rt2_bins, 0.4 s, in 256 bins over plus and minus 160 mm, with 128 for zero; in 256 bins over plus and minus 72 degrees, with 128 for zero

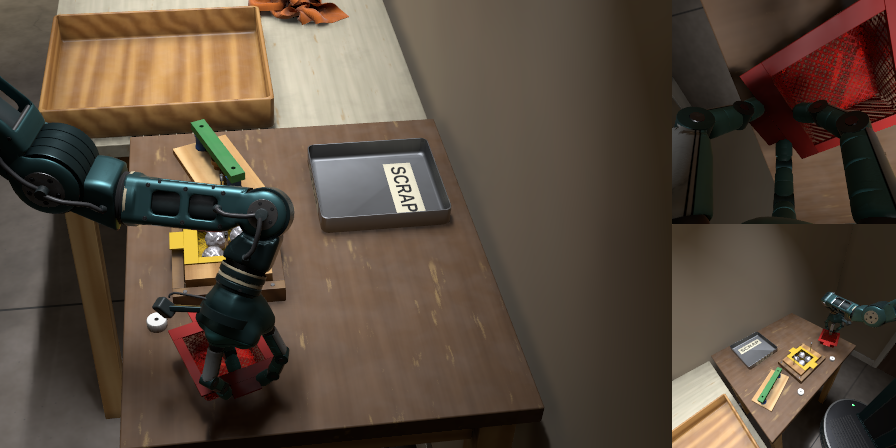R 150 -464 57, -1 -1 -100, 98 -18 0, 35, tips 0 -30 152, 16 9 152, -25 15 151. Base. Camera -622 -904 1061, 71 28 -64, 39 -92 2

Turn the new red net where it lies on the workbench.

0 118 139 122 127 128 106 220 128 128 128 128 128 128 128 128 128 128 128 128
